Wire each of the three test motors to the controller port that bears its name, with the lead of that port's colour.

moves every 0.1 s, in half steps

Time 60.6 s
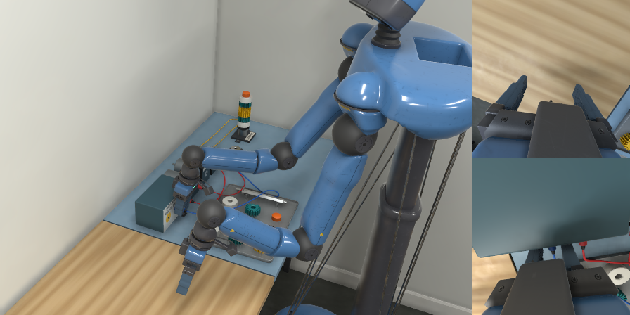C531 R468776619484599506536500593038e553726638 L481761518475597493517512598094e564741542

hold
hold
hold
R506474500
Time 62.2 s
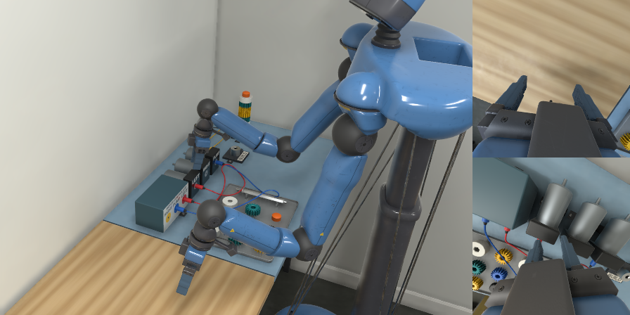C531 R476758664485599497476499597038e559730659 L481761518475597493517512598094e564741542

R514500605507466498500
R514500605508464496500
R514500605508464496500
R514500605506466495500
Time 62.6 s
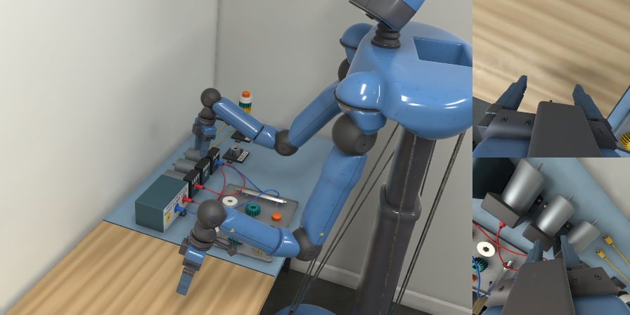C531 R479758690487599498448495585038e558729668 L481761518475597493517512598094e564741542

R514500605506466495500
R514502605506466494500
R514506603505466491500
R515512601503464490500
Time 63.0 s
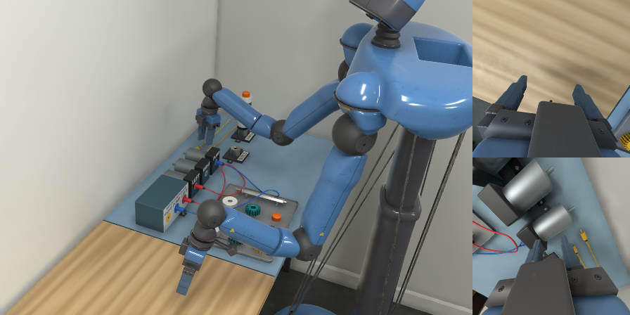C531 R482759713493600498428496569038e554723679 L481761518475597493517512598094e564741542

R516520599503464490500
R513536594502466492500
R510550583504468495500
R507552559503474499500
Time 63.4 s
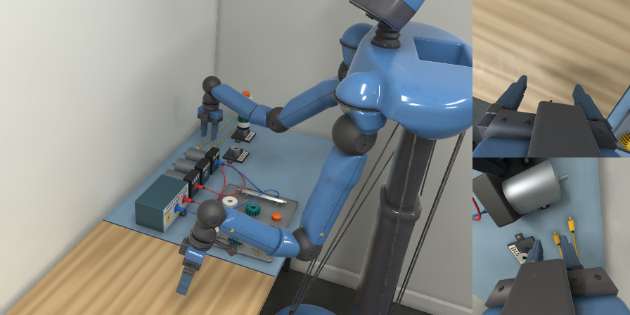C531 R485767734500600499412500548038e551716690 L481761518475597493517512598094e564741542

R504544535502484501500
R502526515502492501500
hold
R501500498502500501500
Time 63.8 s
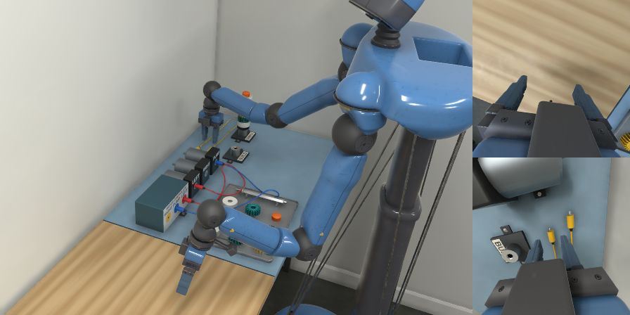C531 R486773739500600499409500541038e551714692 L481761518475597493517512598094e564741542

R501500498
hold
hold
R504520507
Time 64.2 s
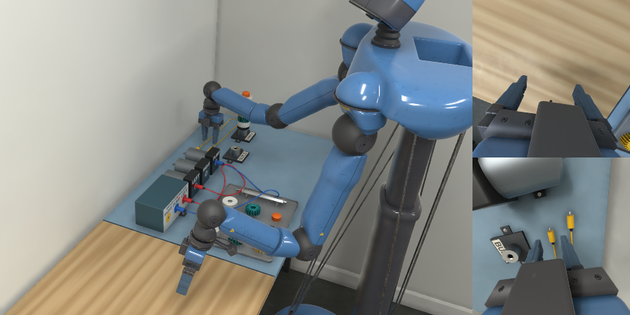C531 R486773738500600500409500541038e551715692 L481761518475597493517512598094e564741542

R507540512
R507548513
R505546510
R503538505
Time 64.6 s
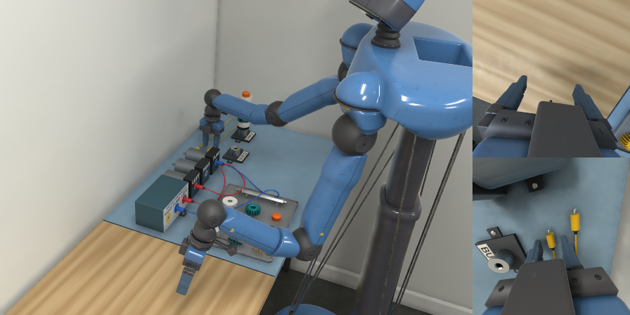C531 R487784741500600499409500541038e551713694 L481761518475597493517512598094e564741542

R502528501
R500514500
hold
hold
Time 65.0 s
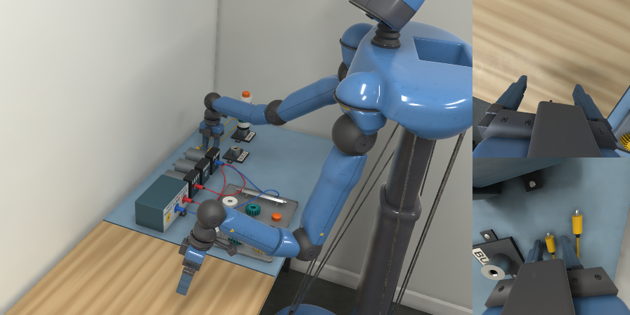C531 R487786741500600500409500541038e550712694 L481761518475597493517512598094e564741542

R503500499501498498500
hold
R500498500500500500500
R500498500500500500462
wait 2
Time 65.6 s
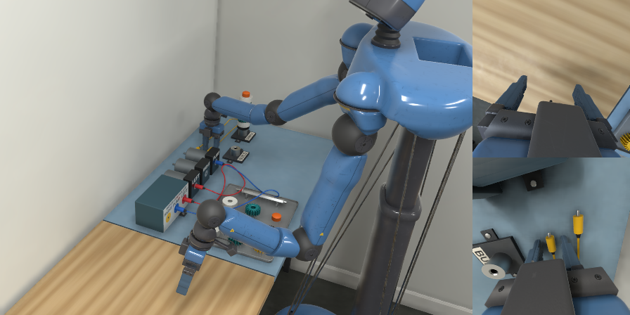C531 R487786741501600500408500540038e550712694 L481761518475597493517512598094e564741542

hold
hold
hold
hold
hold
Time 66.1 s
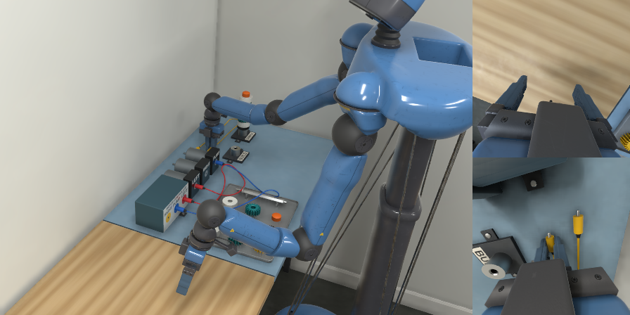C531 R487786741501600500408500540014e550712694 L481761518475597493517512598094e564741542

R500472500500502500500
R499442498499504502500
R498416493501512503500
R498402485501522502500
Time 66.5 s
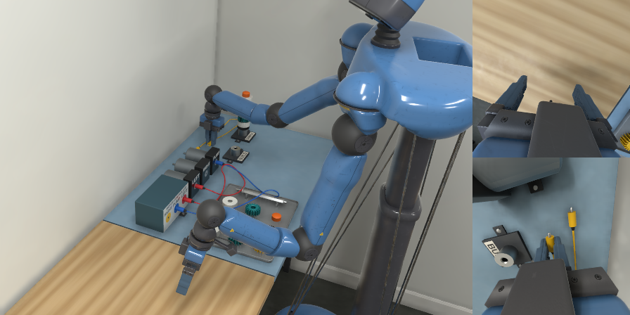C531 R487775740499600500410499544014e552715692 L481761518475597493517512598094e564741542

R495406463503528505500
R493424435504530508500
R490450411505530512500
R486472397504528514500
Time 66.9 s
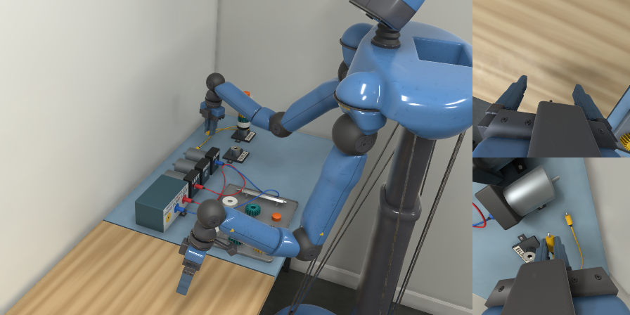C531 R485758728493600505422491562014e555722684 L481761518475597493517512598094e564741542

R485488391500528513500
R488494390497528510500
R490498390495528509500
R488500390493528508500
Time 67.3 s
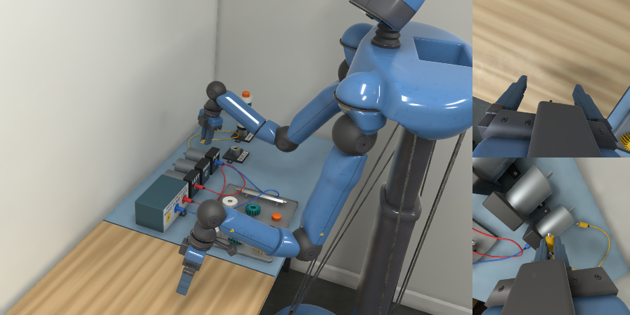C531 R483757704486599507438486578014e559729672 L481761518475597493517512598094e564741542

R488500390492528506500
R489500388491528503500
R490500388491528503500
R490500390491528503500
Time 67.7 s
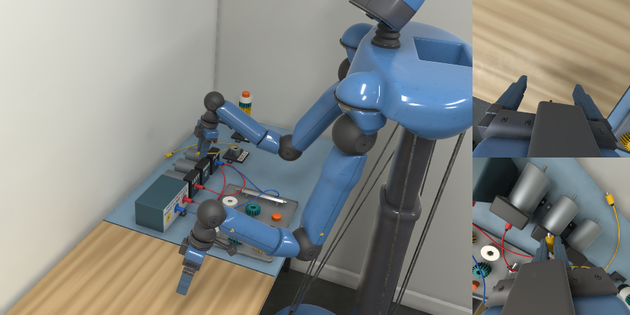C531 R480757679483598504457489590014e561732662 L481761518475597493517512598094e564741542

R490500390489528501500
R490500388489528501500
R490498390489528501500
R490498390490528499500
